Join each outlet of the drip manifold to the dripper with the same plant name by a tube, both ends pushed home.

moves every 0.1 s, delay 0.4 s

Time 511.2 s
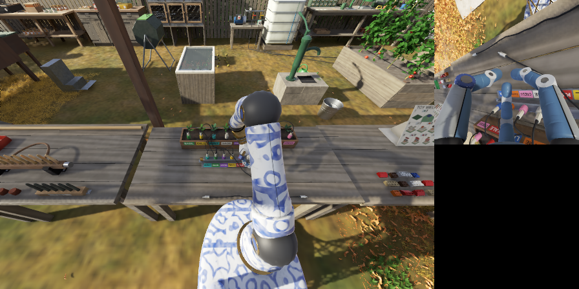C551 R554668346547577456452563561017t500483647i514508646m486508646e527557321 E500551

R506516496
hold
hold
hold
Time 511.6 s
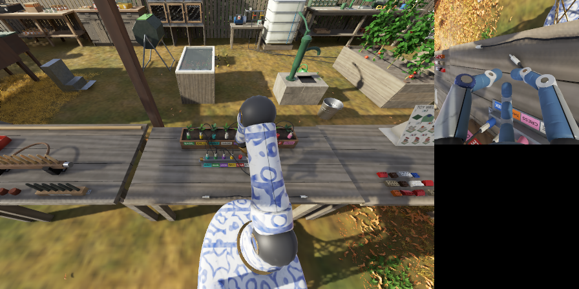C551 R568682339557571459442571541017t500483647i514508646m486508646e528564327 E500551

R505508495
R510516491500501500500
R515522487500502500500
R518526485500502500500
R516527486500502500500
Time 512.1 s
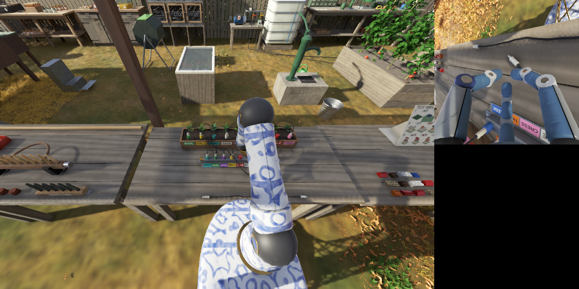C551 R569684339557571459442571541017t500483647i514508646m486508646e528566329 E500551

R512524490
R507520494
R504516497
R501511499
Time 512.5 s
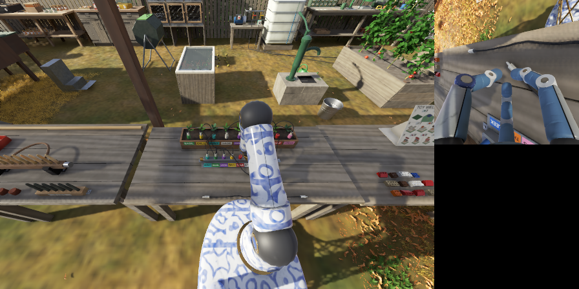C551 R575693333557571457443571542017t500483647i514508646m486508646e530572333 E500551

R500507500
Ri500504501
Ri501506502m499506502
hold
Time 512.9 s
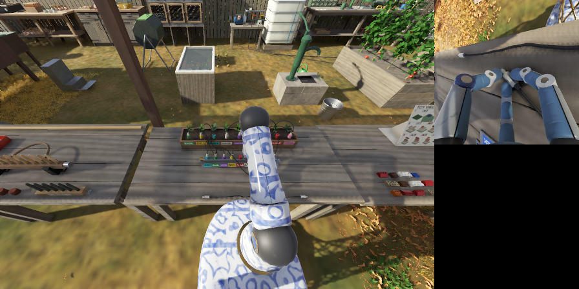C551 R579702330556571457444571542016t500483647i514507646m486507646e531580337 E500551

Ri501507502m498507503
Rt500488500i488498498m511498498
Rt500471501i479493487m522492486
Rt500470500
Rt500475499i482497488m520496486
R500500500i482500490m519499489
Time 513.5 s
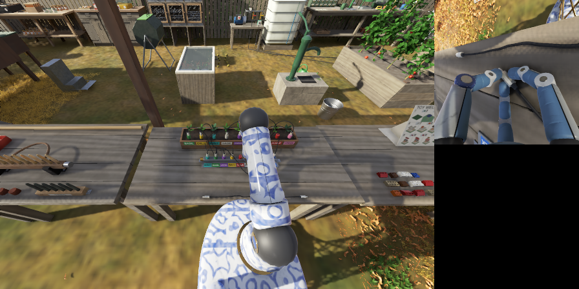C551 R578703331556571457444571543014t500483647i514503645m486503645e531581337 E500551

Rm518500490
hold
Ri481499490
hold
